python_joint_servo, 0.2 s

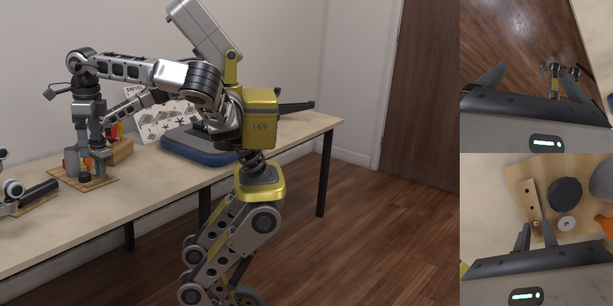R joints 75 34 -101 61 -91 68 -17, 538 -267 702, -1 0 -100, 71 -70 0, 24. L joints -13 127 24 95 126 -93 18, 389 381 1087, 0 0 -100, 0 -100 0, 110. Torso joints 338. Base. Camera 75 1511 1528, -3 -93 -38, -100 2 2
right.servo_j([1.315, 0.602, -1.767, 1.071, -1.596, 1.178, -0.298])
right.gripper.move(0.024)
left.servo_j([-0.234, 2.216, 0.420, 1.653, 2.205, -1.627, 0.318])
left.gripper.move(0.110)
torso.move(0.338)
base.move(0.000, 0.000, 0.000)

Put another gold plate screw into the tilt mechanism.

right.servo_j([1.301, 0.593, -1.768, 1.054, -1.599, 1.165, -0.304])
